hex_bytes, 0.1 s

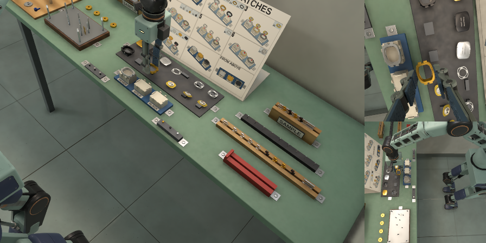R -23 723 805, 0 100 1, 62 -1 79, 35. Base. Camera 1616, 8 78 62, 99 -11 0

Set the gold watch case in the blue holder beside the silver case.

7B87337ED803800839D16800800800
